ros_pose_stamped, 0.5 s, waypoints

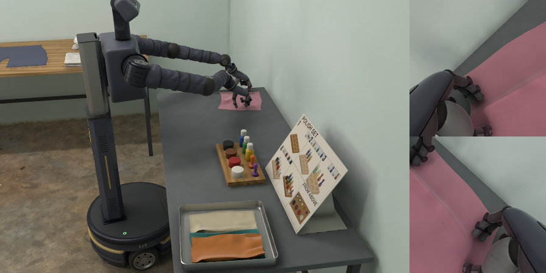R 672 32 18, 5 -1 -100, 99 -10 5, 40, tips 15 18 124, 24 74 125, 7 72 125, -10 41 65, -21 39 59. L 752 211 15, 2 0 -100, -95 30 -2, 40, tips 15 -20 124, 24 -74 125, 7 -74 125, -10 -40 66, -21 -39 60. Base. Camera -191 -1947 1070, 27 82 -50, 95 -32 -1
right_pose: {position: {x: 0.6717, y: 0.0325, z: 0.0183}, orientation: {x: 0.740, y: 0.672, z: 0.016, w: 0.020}}
right_gripper: {position: 0.0396}
right_thumb: {thumb_x: 0.0153, thumb_y: 0.0184, thumb_z: 0.1241}
right_index: {index_x: 0.0236, index_y: 0.0737, index_z: 0.1251}
right_middle: {middle_x: 0.0066, middle_y: 0.0724, middle_z: 0.1247}
right_ring: {ring_x: -0.0097, ring_y: 0.0406, ring_z: 0.0653}
right_little: {little_x: -0.0213, little_y: 0.0394, little_z: 0.0589}
left_pose: {position: {x: 0.7521, y: 0.2106, z: 0.0152}, orientation: {x: -0.590, y: 0.808, z: -0.006, w: 0.007}}
left_gripper: {position: 0.0396}
left_thumb: {thumb_x: 0.0152, thumb_y: -0.0197, thumb_z: 0.1240}
left_index: {index_x: 0.0238, index_y: -0.0741, index_z: 0.1255}
left_middle: {middle_x: 0.0067, middle_y: -0.0745, middle_z: 0.1251}
left_ring: {ring_x: -0.0098, ring_y: -0.0402, ring_z: 0.0664}
left_little: {little_x: -0.0215, little_y: -0.0389, little_z: 0.0598}
base: {forward: 0.0000, left: 0.0000, turn_left: 0.000}

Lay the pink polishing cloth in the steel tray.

right_pose: {position: {x: 0.6688, y: 0.0327, z: 0.0126}, orientation: {x: 0.746, y: 0.666, z: 0.001, w: -0.003}}
right_gripper: {position: 0.0431}
right_thumb: {thumb_x: 0.0153, thumb_y: 0.0180, thumb_z: 0.1239}
right_index: {index_x: 0.0236, index_y: 0.0753, index_z: 0.1256}
right_middle: {middle_x: 0.0066, middle_y: 0.0757, middle_z: 0.1256}
right_ring: {ring_x: -0.0098, ring_y: 0.0406, ring_z: 0.0666}
right_little: {little_x: -0.0212, little_y: 0.0397, little_z: 0.0599}
left_pose: {position: {x: 0.7517, y: 0.2104, z: 0.0128}, orientation: {x: -0.590, y: 0.808, z: -0.007, w: 0.006}}
left_gripper: {position: 0.0416}
left_thumb: {thumb_x: 0.0160, thumb_y: -0.0182, thumb_z: 0.1242}
left_middle: {middle_x: 0.0059, middle_y: -0.0743, middle_z: 0.1254}
left_ring: {ring_x: -0.0100, ring_y: -0.0402, ring_z: 0.0667}
left_little: {little_x: -0.0216, little_y: -0.0394, little_z: 0.0592}
base: {forward: 0.0004, left: 0.0000, turn_left: -0.001}
